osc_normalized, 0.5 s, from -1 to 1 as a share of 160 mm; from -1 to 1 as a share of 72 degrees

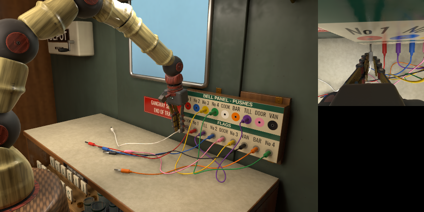R 691 170 121, 19 6 -98, 35 -94 1, 14. Base. Camera 156 -710 486, 43 87 -25, 90 -44 1

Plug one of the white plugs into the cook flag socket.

[0.012, 0.000, -0.001, 0.004, 0.001, 0.000, 1.00, 0.000, 0.000, 0.000]
